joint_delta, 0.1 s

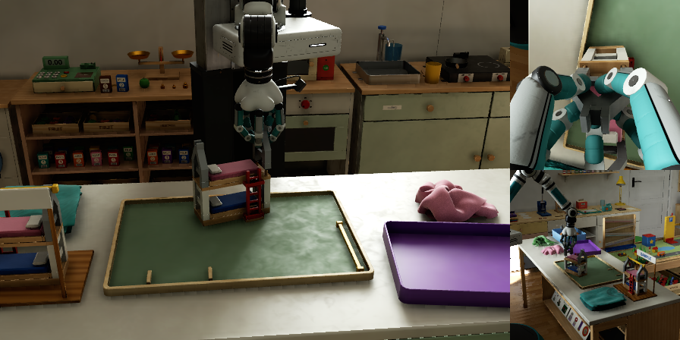R joints 25 30 112 1 45 33, 476 -193 183, -11 6 -99, 50 -86 -11, 14, tips 0 -20 147, 15 -8 145, 6 14 145, -6 7 141, -18 -1 144. Torso joints 697. Base. Camera 1607 -716 703, -82 37 -43, 41 91 0

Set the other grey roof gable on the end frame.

R500512487501516499486t499510496i497510496m505491497r501496498l509490496
